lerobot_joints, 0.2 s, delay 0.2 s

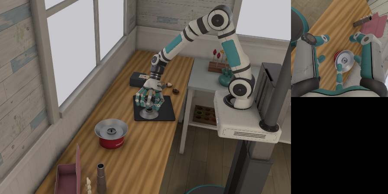R joints 17 22 120 47 51 -33, 528 4 1093, 15 55 -83, 95 -31 -3, 93, tips 0 -55 147, 52 -17 147, 32 44 147, -32 44 147, -52 -17 147. Torso joints 813. Base. Camera 418 1352 2004, 8 -84 -53, -99 -12 5
{"j1.pos": 17.2, "j2.pos": 21.8, "j3.pos": 119.6, "j4.pos": 46.8, "j5.pos": 50.8, "j6.pos": -33.2, "grip.pos": 59, "thumb_x.pos": 0.0, "thumb_y.pos": -54.7, "thumb_z.pos": 146.6, "index_x.pos": 51.6, "index_y.pos": -16.7, "index_z.pos": 146.7, "middle_x.pos": 31.9, "middle_y.pos": 44.0, "middle_z.pos": 146.6, "ring_x.pos": -31.9, "ring_y.pos": 44.0, "ring_z.pos": 146.6, "little_x.pos": -51.6, "little_y.pos": -16.7, "little_z.pos": 146.7, "t1.pos": 812.9, "forward.pos": 0.0, "left.pos": 0.0, "turn_left.pos": 0.0}

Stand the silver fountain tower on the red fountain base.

{"j1.pos": 1.3, "j2.pos": 26.5, "j3.pos": 110.1, "j4.pos": 34.5, "j5.pos": 46.3, "j6.pos": -17.1, "grip.pos": 59, "thumb_x.pos": 0.0, "thumb_y.pos": -54.4, "thumb_z.pos": 146.6, "index_x.pos": 51.8, "index_y.pos": -17.2, "index_z.pos": 147.0, "middle_x.pos": 31.7, "middle_y.pos": 44.4, "middle_z.pos": 147.0, "ring_x.pos": -31.7, "ring_y.pos": 44.4, "ring_z.pos": 147.0, "little_x.pos": -51.8, "little_y.pos": -17.2, "little_z.pos": 147.0, "t1.pos": 812.9, "forward.pos": 0.0, "left.pos": 0.0, "turn_left.pos": 0.0}
